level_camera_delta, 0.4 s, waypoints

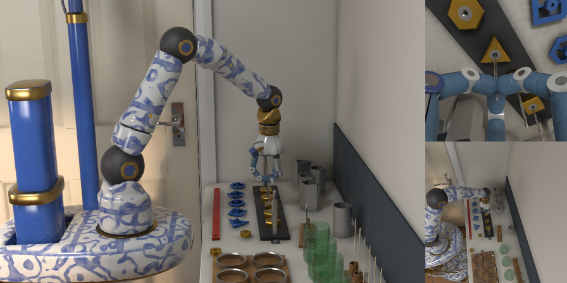R 147 626 1854, -1 100 2, -45 -2 89, 0, tips 0 -7 131, 6 4 132, -7 4 132. Base. Camera 720, -1 26 97, 100 3 0

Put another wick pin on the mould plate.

R500507500t500502499i496498498m504498497 B500500500
